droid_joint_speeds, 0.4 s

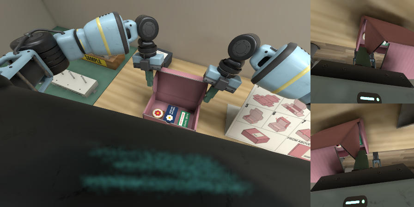R joints 83 28 -75 90 93 -96 67, 435 -102 182, -29 17 -94, -13 -98 -14, 0. L joints 88 31 -80 86 97 -96 53, 453 139 182, -30 -12 -95, -3 -99 14, 0. Torso joints 501. Base. Head 16 58. Camera 102 18 611, 51 14 -85, 27 -96 0

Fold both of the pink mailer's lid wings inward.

[-0.04, 0.00, 0.00, 0.01, 0.07, -0.03, 0.03, 0.99, -0.04, 0.00, -0.01, 0.00, 0.06, -0.06, 0.03, 1.00, 0.000, 0.000, 0.000, 0.000, 0.00, 0.00]
